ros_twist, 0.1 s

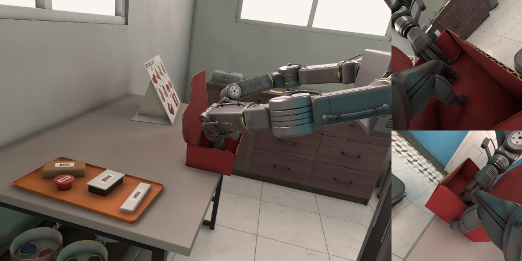R 540 -91 828, 0 -1 -100, 0 100 -1, 41, tips 13 26 103, 18 80 107, 3 80 105, -10 77 102, -22 77 91. L 543 38 815, 1 0 -100, 2 100 0, 40, tips 12 -14 104, 18 -66 105, 4 -67 105, -10 -68 102, -23 -69 92. Base. Camera 407 1018 1261, 21 -92 -34, -96 -26 12

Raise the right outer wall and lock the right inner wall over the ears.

right_twist: {linear: {x: 0.007, y: -0.013, z: -0.005}, angular: {x: -0.09, y: 0.05, z: 0.00}}
right_gripper: {position: 0.023}
right_thumb: {thumb_x: 0.000, thumb_y: 0.016, thumb_z: -0.004}
right_index: {index_x: 0.000, index_y: 0.000, index_z: 0.000}
right_middle: {middle_x: 0.000, middle_y: 0.000, middle_z: 0.000}
right_ring: {ring_x: 0.000, ring_y: 0.006, ring_z: -0.010}
right_little: {little_x: 0.000, little_y: 0.000, little_z: 0.000}
left_twist: {linear: {x: 0.000, y: 0.000, z: 0.000}, angular: {x: 0.00, y: 0.00, z: 0.00}}
left_gripper: {position: 0.061}
left_thumb: {thumb_x: 0.011, thumb_y: 0.011, thumb_z: -0.007}
left_index: {index_x: -0.003, index_y: -0.014, index_z: -0.001}
left_middle: {middle_x: -0.010, middle_y: -0.007, middle_z: -0.007}
left_ring: {ring_x: 0.000, ring_y: 0.000, ring_z: 0.000}
left_little: {little_x: 0.000, little_y: 0.000, little_z: 0.000}
cmd_vel: {linear: {x: 0.000, y: 0.000}, angular: {z: 0.00}}
